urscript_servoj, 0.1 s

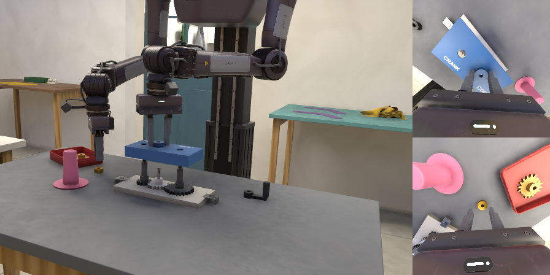R joints -10 4 1 90 -28 -79 68, 385 -218 58, 0 1 -100, -66 -75 -1, 36. L joints 5 -2 -35 88 18 -94 64, 419 16 140, 0 0 -100, 73 -68 0, 31. Torso joints 945. Base. Camera 1228 546 362, -88 -43 -21, -44 89 5
servoj([-0.1700, 0.0737, 0.0150, 1.5756, -0.4821, -1.3834, 1.1895]) # right
rq_move(171) # right
servoj([0.0813, -0.0350, -0.6068, 1.5428, 0.3066, -1.6332, 1.1214]) # left
rq_move(183) # left
set_torso([0.945])
set_base([0.000, 0.000, 0.0000])

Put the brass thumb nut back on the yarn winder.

servoj([-0.1715, 0.0855, 0.0133, 1.5697, -0.4726, -1.3742, 1.1925]) # right
servoj([0.0733, -0.0493, -0.5928, 1.4926, 0.3018, -1.5796, 1.1122]) # left
rq_move(255) # left
